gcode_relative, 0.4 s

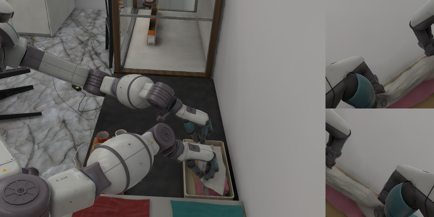R 840 -388 93, 29 -5 -96, 94 -16 30, 0, tips 19 45 153, 26 64 154, 6 62 154. L 885 -216 93, 28 -10 -95, -91 30 -30, 0, tips 23 -47 155, 31 -64 155, 6 -60 154. Base. Camera 483 -1104 927, 21 79 -58, 97 -22 5

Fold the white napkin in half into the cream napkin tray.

T1 G91 G1 X-11.7 Y2.9 Z-16.8 A0.7 B6.0 C0.0 S0.0
T2 G91 G1 X-11.4 Y3.5 Z-17.0 A1.7 B5.5 C0.0 S0.0
